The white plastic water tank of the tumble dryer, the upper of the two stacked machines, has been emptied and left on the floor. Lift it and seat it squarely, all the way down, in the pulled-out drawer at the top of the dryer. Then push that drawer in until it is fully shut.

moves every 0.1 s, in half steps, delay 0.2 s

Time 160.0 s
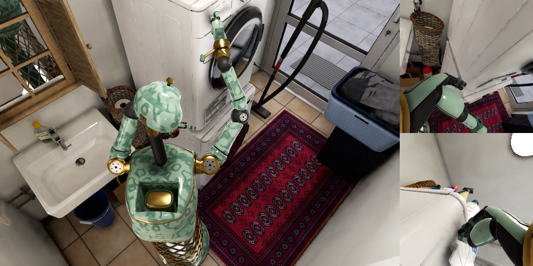C556 R507661495484510598498401510000t512534604i518541605m504540604e542723424 L481787454586542530551442436081t513510603i518411604m503410605e437711423

R530502477498506499500t500463501i503540501m499536503
R549498456500510500500t501459498i502542498m500541499
R567502442499514502500t501458495i498528495 L510502502
R574500436499516502500t501480496m501515497
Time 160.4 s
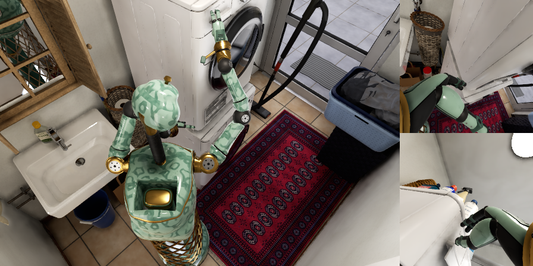C556 R511661490488512599498401511056t512506606i520576608m503574608e548724419 L480787455586541530550442436081t513510603i518411604m503410605e438711423

R568500440498516499500t500495498
R556500448498514499500t500502501i499503499e504484478
R538502467498510499500
R522502487
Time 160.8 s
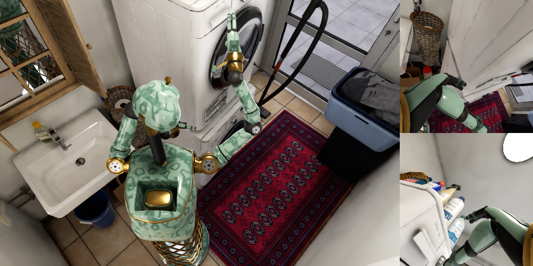C556 R526661474501511599500401511081t513488603i518588605m504589606e556727410 L482787454586542530551442436081t513510603i518411604m503410605e438711423

R511502500498502499500
hold
hold
hold
